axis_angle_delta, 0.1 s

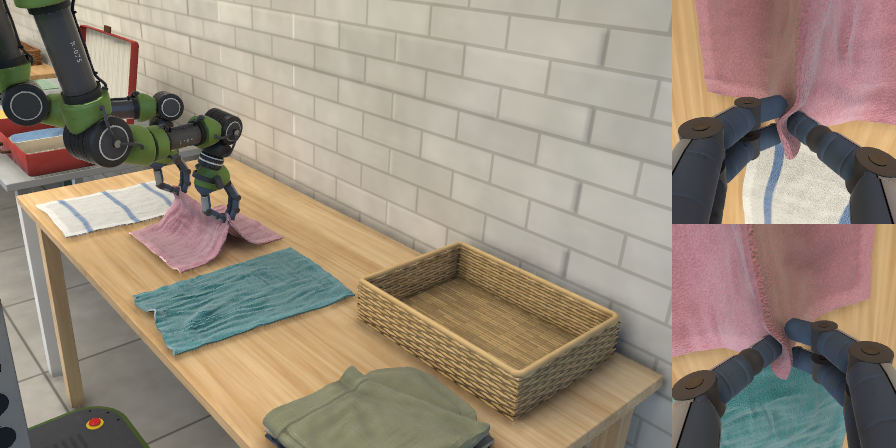R 486 -96 110, 31 3 -95, 95 -3 31, 1, tips 0 -9 145, 12 9 147, -12 9 147. L 478 145 109, 35 -3 -94, -94 -2 -35, 0, tips 0 10 144, 12 -6 146, -12 -6 146. Base. Camera -275 -1472 777, 58 71 -41, 78 -63 2

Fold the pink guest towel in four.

right position: 1.1 0.0 2.5; rotation: -0.11 -0.99 0.00 4.9; gripper: 0.0; thumb: 0.0 2.7 -1.6; index: 0.0 -2.4 -1.2; middle: 0.0 -2.2 -1.2
left position: 1.3 0.1 2.5; rotation: 0.07 -0.99 -0.12 4.1; thumb: 0.0 -2.5 -1.4; index: 0.0 2.2 -1.2; middle: 0.0 2.0 -1.0
base: 0.0 0.0 0.0
